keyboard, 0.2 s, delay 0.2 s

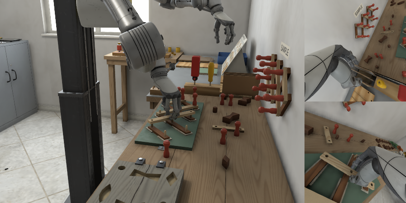R 72 389 973, -1 100 -1, 49 -1 -87, 18, tips 15 32 134, 26 65 136, 7 65 135, -11 46 61. L 359 167 1429, 0 100 0, -60 0 80, 46, tips 13 -20 134, 26 -82 135, 6 -81 135, -11 -43 71. Camera 1275, 0 33 95, 100 0 0

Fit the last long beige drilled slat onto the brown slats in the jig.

R> f8 x15 L> x1
